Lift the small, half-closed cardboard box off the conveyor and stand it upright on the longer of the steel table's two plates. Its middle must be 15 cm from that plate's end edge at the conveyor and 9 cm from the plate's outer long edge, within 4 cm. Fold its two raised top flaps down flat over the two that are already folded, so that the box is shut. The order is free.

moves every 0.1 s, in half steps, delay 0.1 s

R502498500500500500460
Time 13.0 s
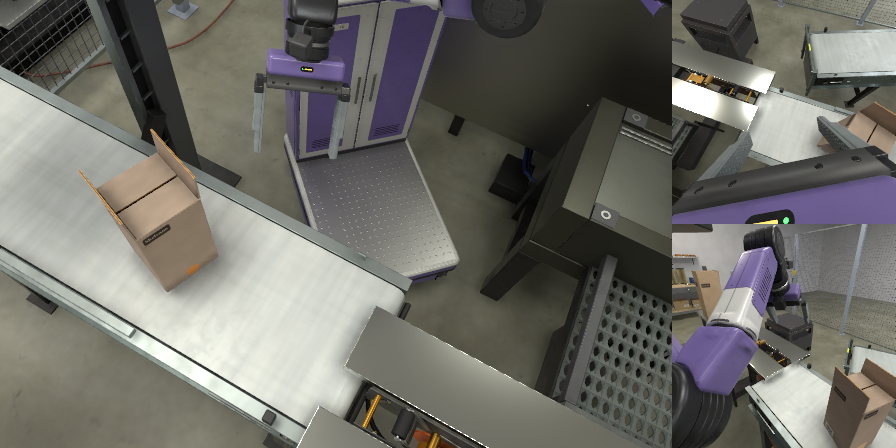C562 R497669373492585448401488495110e501661478

R498500502500504500460
R490502502498512502460
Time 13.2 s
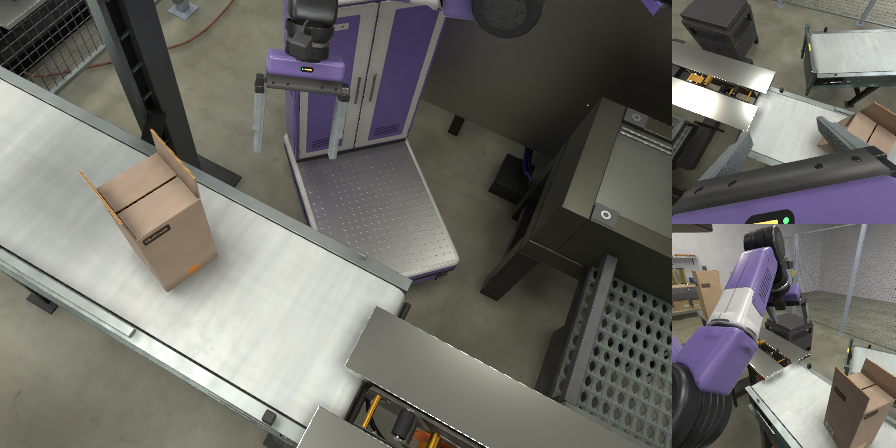C562 R497669373491585448401488496087e501661478

R480504505496522504463
R474508505496532504500
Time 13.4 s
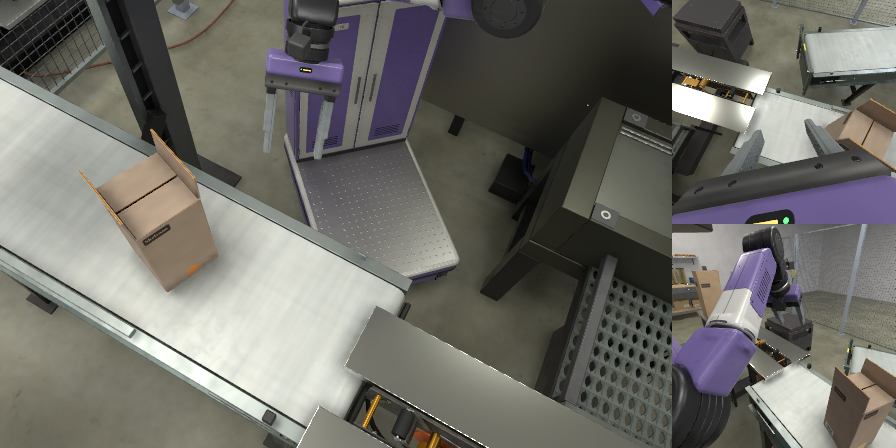C562 R495670374486584447401486504053e502662479

R470510505496536504500
R468510507496536506500
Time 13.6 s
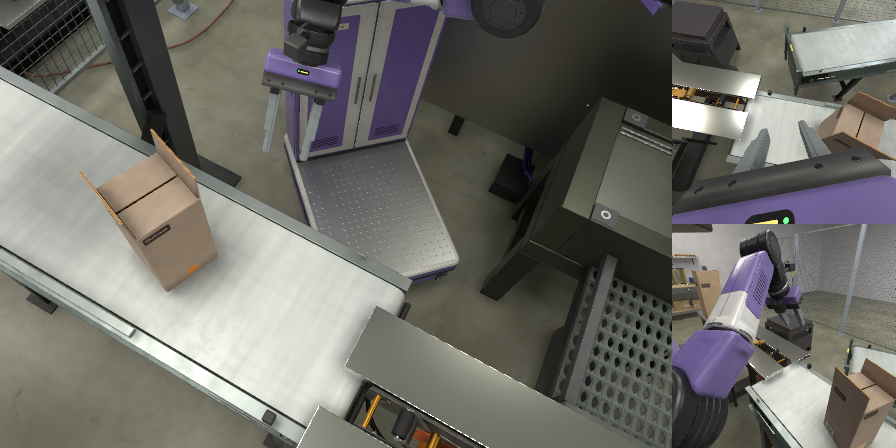C562 R493671374480583448402485514050e502662479

R466510509496538506500
R466510509494538504500
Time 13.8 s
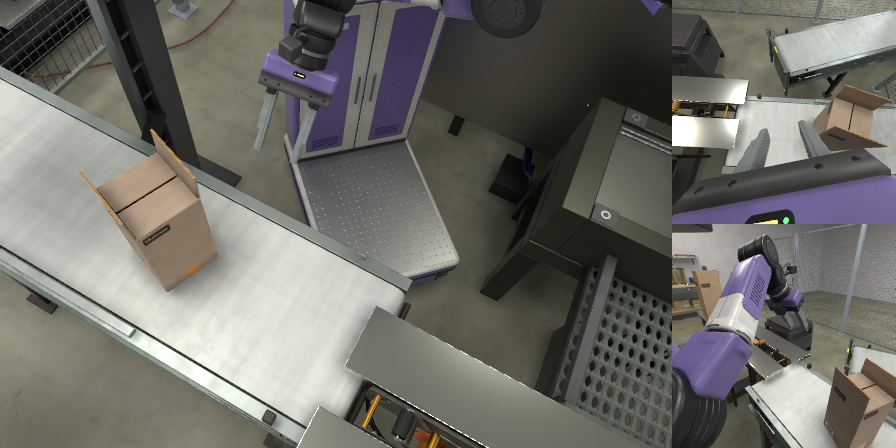C562 R489672375471582450405484528050e502662480

R468510507494538504500
R468510509496538506500
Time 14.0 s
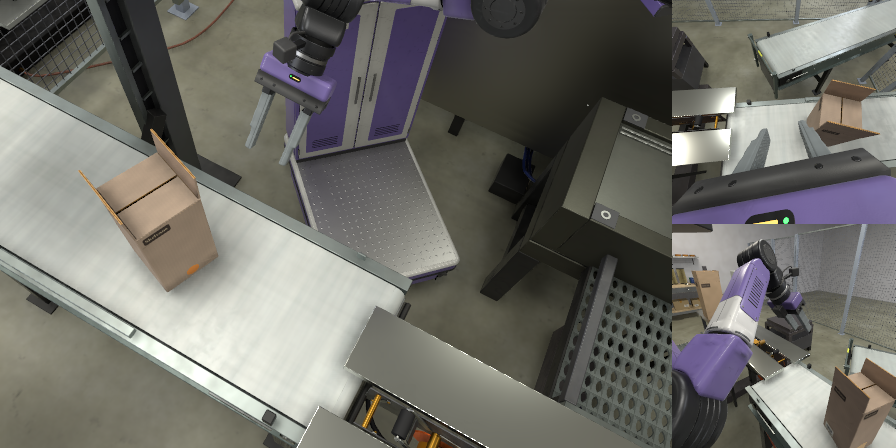C562 R485673376463580453411484542050e502663479

R468508509496538506500
R468508509496538506500e492492486
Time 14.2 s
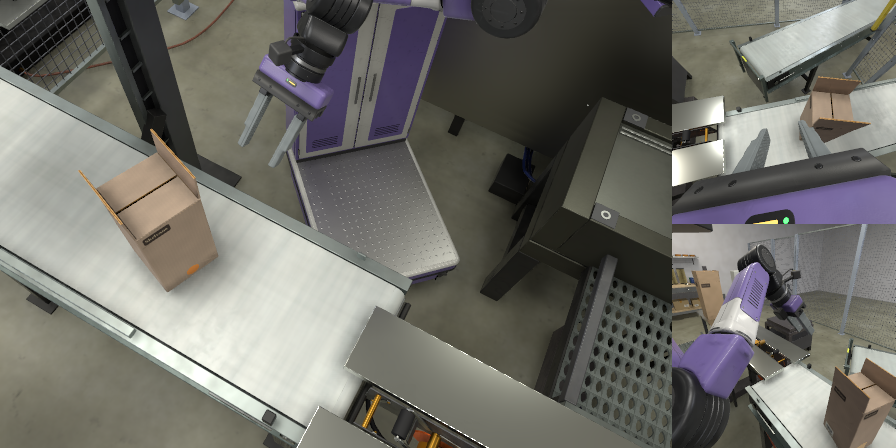C562 R481675376455579458418482554050e502664478

R470510509496536506500e490466496
R470510509496536506500e488446502
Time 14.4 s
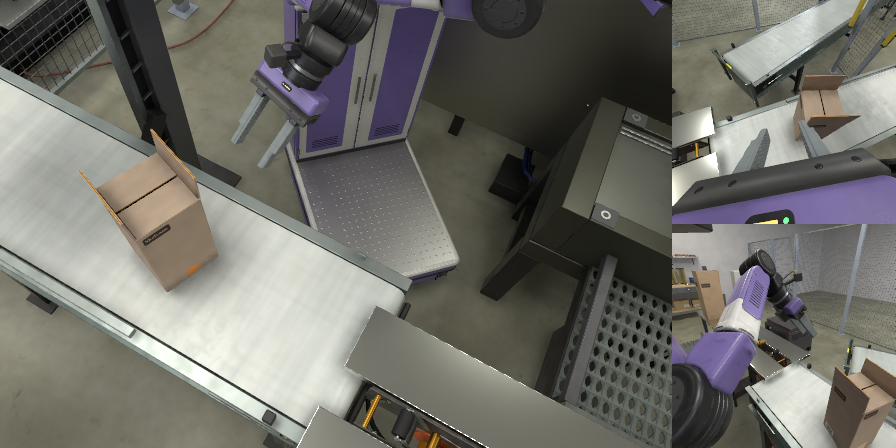C562 R477676377447577465429482568050e501661477

R468508511496538506500e488454492
R470508511494538504500e488452488
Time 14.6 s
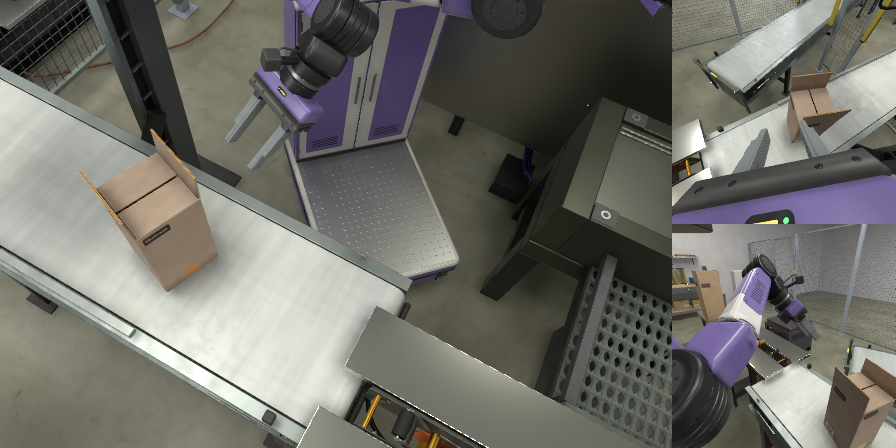C562 R474677378442576470437481576050e500657477

R470510511494538504500e488442484
R470510511496536506500e487436478
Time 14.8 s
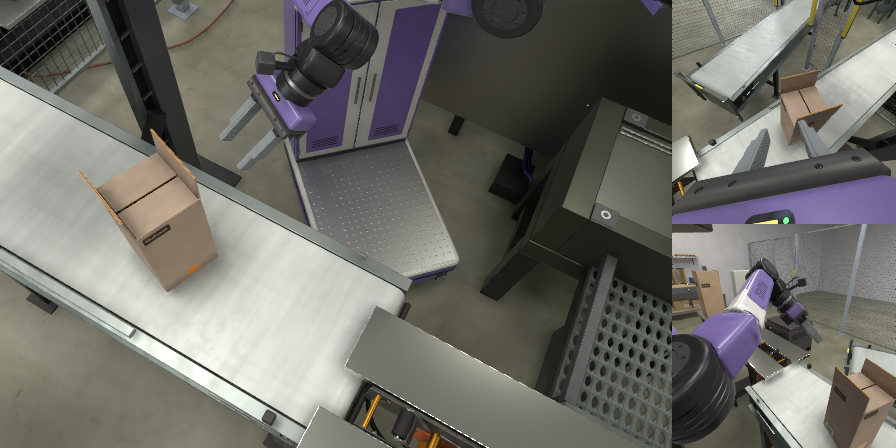C562 R470679379437574477449483584050e499652476

R472510511496536506500e487436474
R474510513496538504500
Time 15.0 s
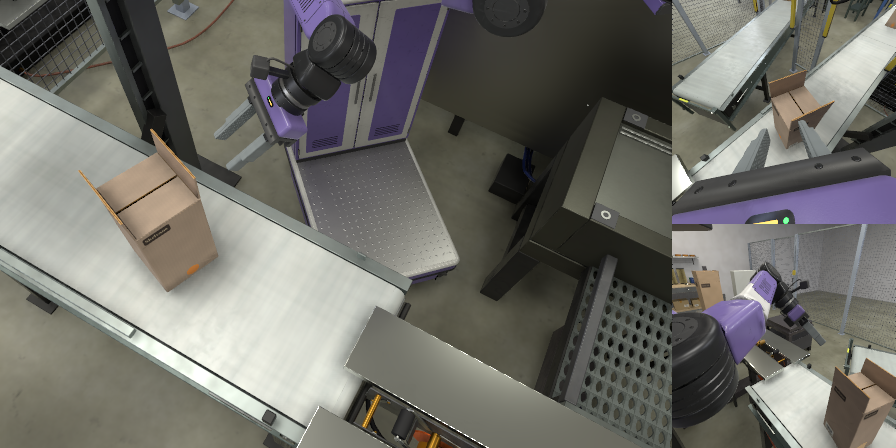C562 R467680380433572485462483591050e497645473

R472508511496538504500e489438464
R472510511496536504500e493418462
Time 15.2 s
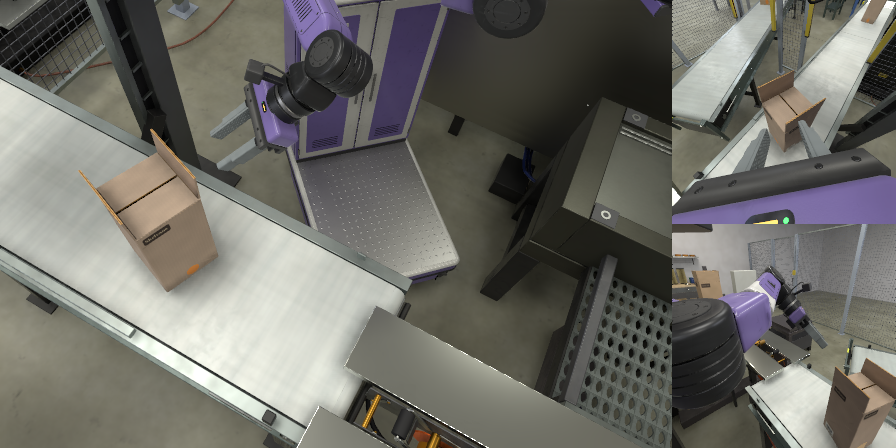C562 R464682381430571494476484596050e496641470

R472508513496538504500e495430458
R476510511494538504500e497446450
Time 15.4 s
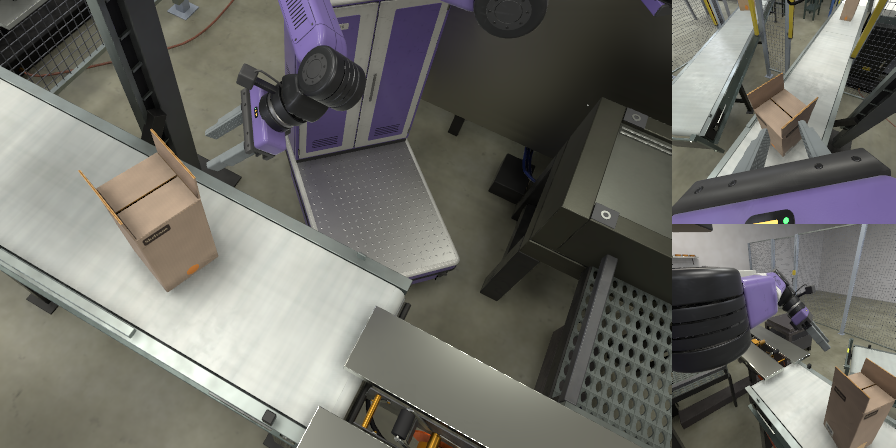C562 R460683383429570503489485598050e495632466

R474508511494538506500e499448448
R474508513496536506500e499464450
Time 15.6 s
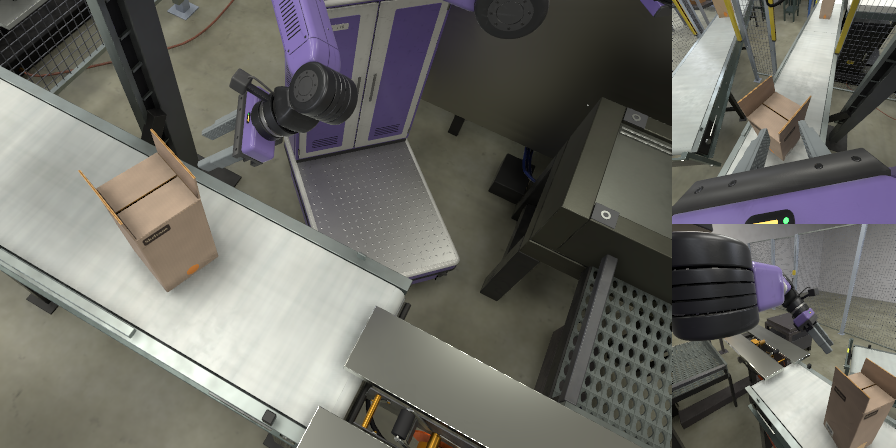C562 R457685384428568514508488599050e495623457

R476510513496536504500e499476452
R476510513494538504500e499484454
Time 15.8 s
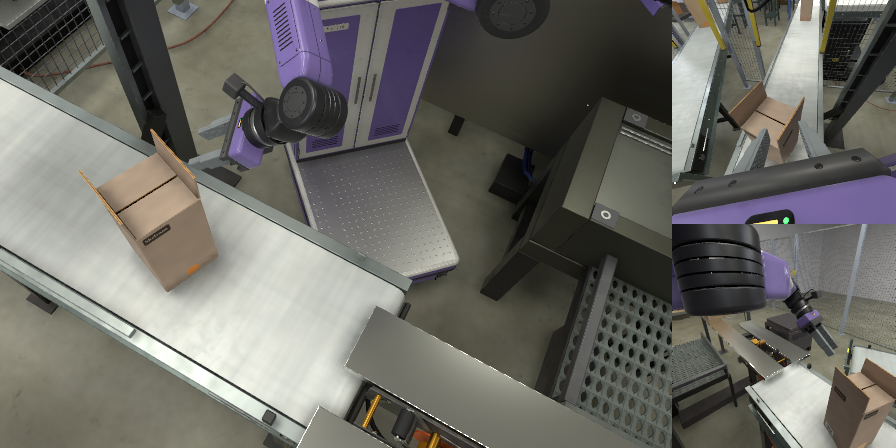C562 R454686385429567521518489598050e495622455

R476510511494538504500e499492452
R476510511496536504500e501490450
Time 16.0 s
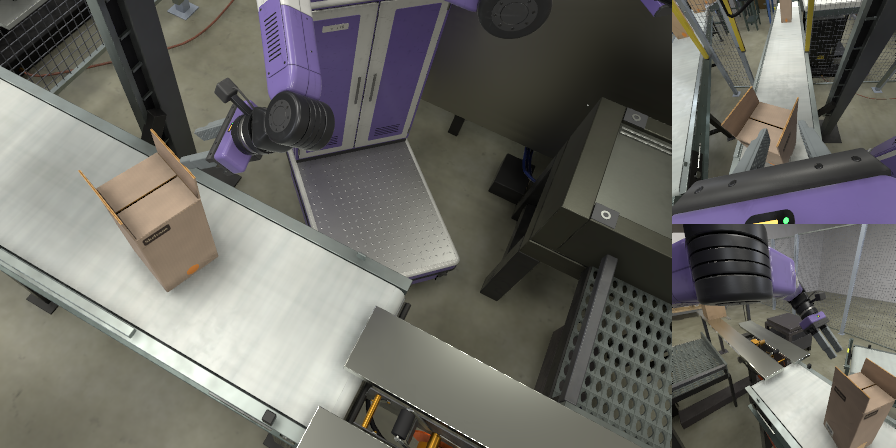C562 R451687386432567530533492594050e495620450

R476508511496536504500e501496454
R478508511496536504500e499508456
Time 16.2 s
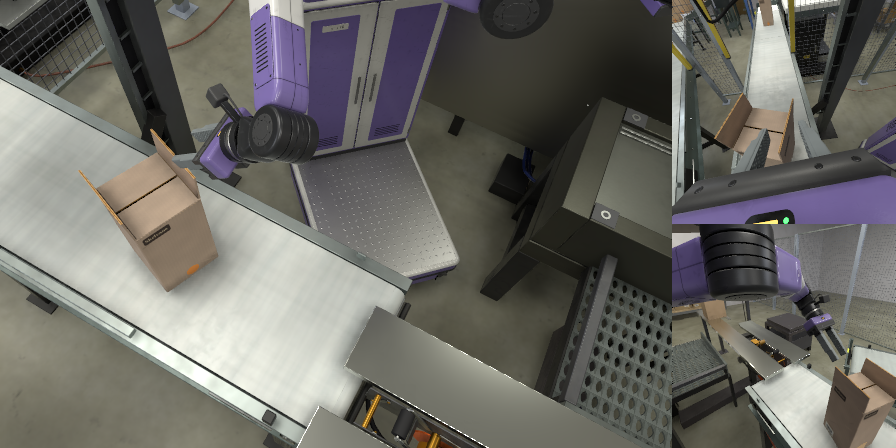C562 R448688387435566538545493589050e495619444

R478512511496536504500e503498454
R478510511494536506500e503500454
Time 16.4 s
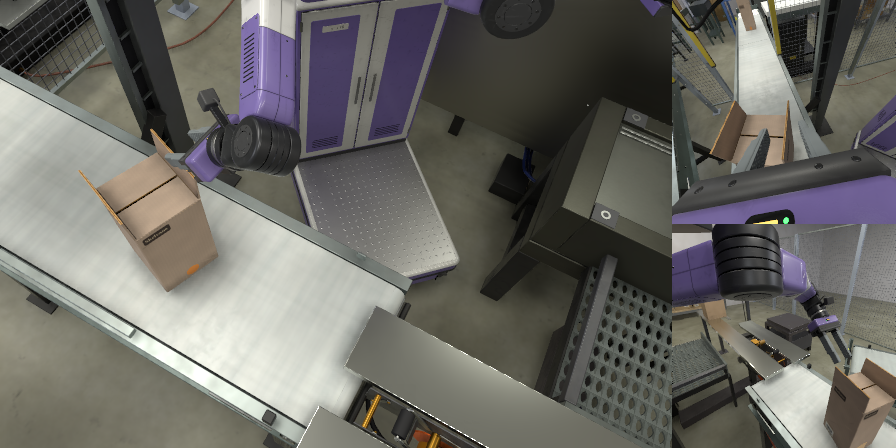C562 R446690388441566546558495582050e495620439

R482506508496532506500e501512464
R488506506498522504500e501510472
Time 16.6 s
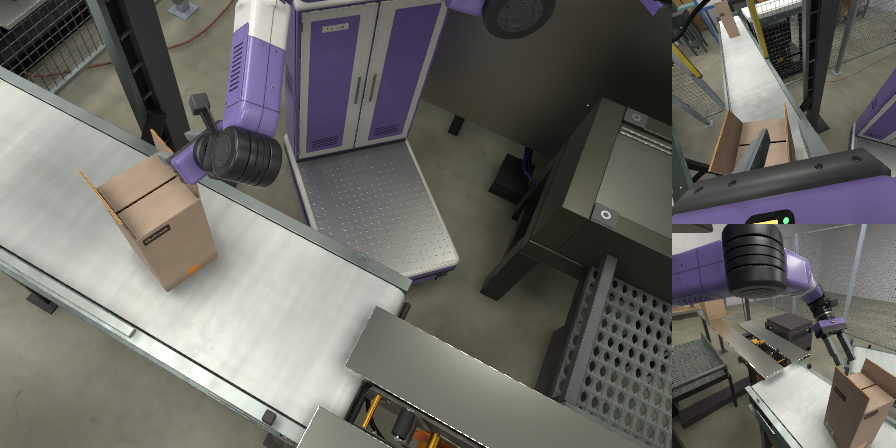C562 R443691389446566552568498573050e495619434

R494502504498512502500e502500484
hold
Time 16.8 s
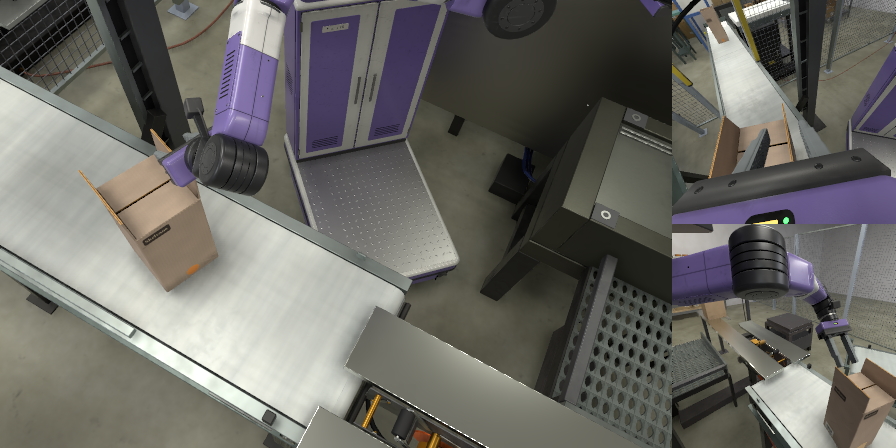C562 R442692390449565556573499568050e495621431

hold
R502498502500500500500
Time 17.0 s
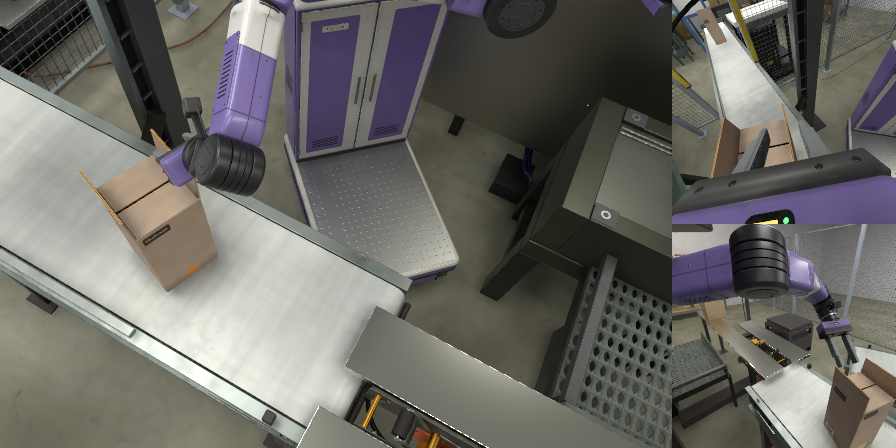C562 R442692390449566556574500567050e495620430

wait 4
R504494502
hold
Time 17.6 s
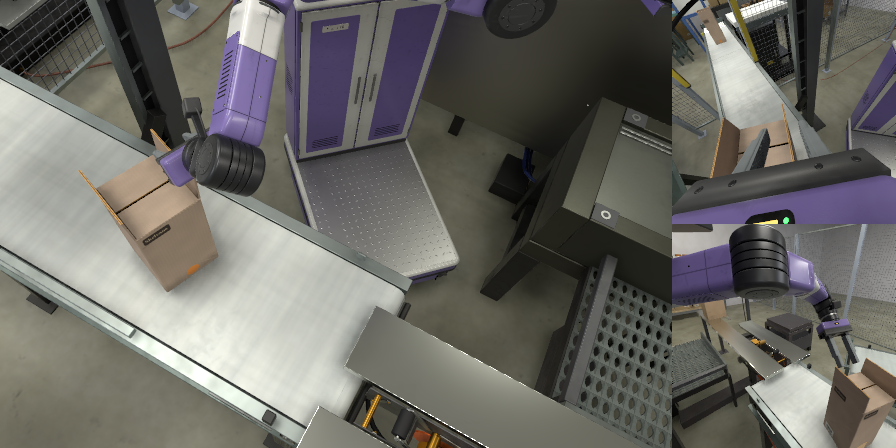C562 R442692390449566556574500567050e495620430

hold
R500498502
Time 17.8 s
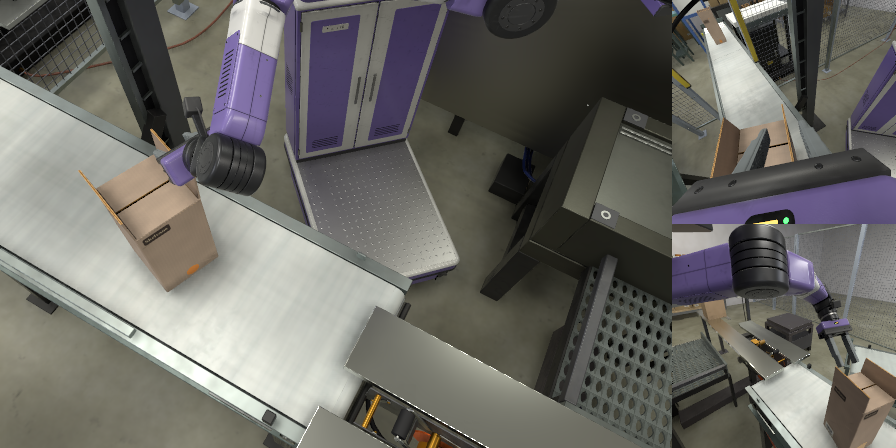C562 R442692390449566556574500567050e495620431

R496510506
R490528512
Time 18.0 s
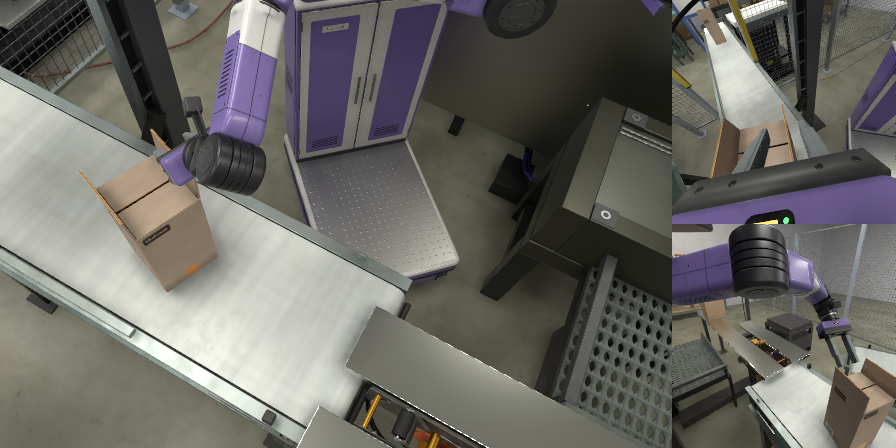C562 R442692390449566556574500567050e495620431

R484546518
R479560523
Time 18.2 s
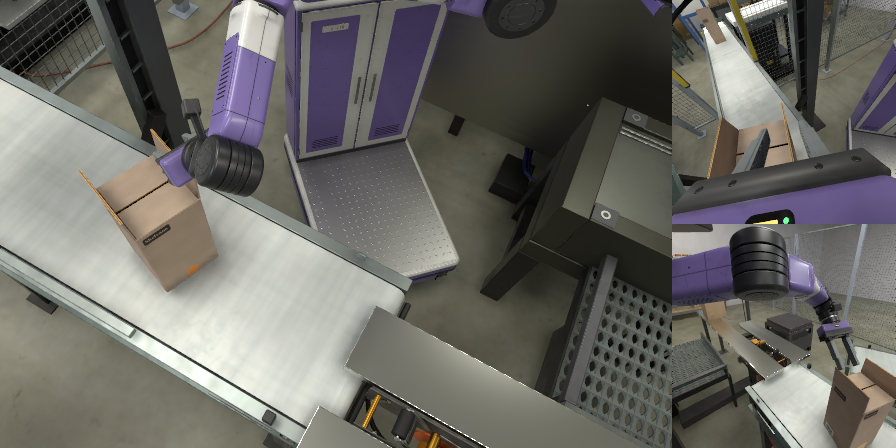C562 R441695391450566556574500567050e495622431

R477566527
R479564527500498500474
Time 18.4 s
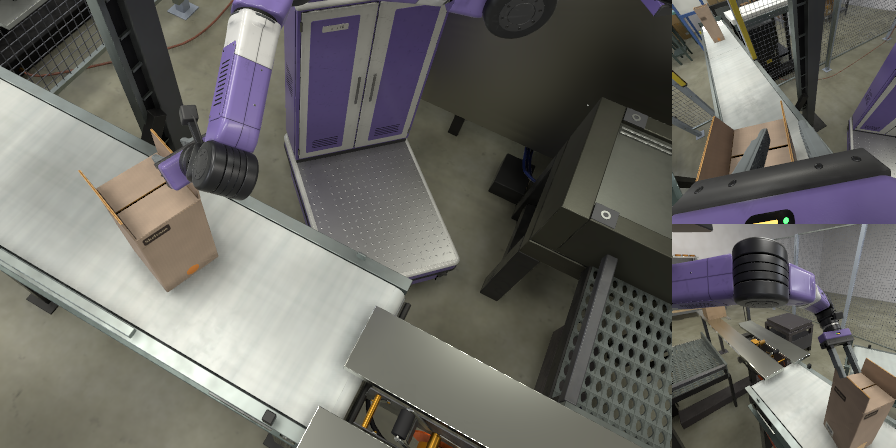C562 R437704394450566556574499567050e494628432

R485548520
R488532512
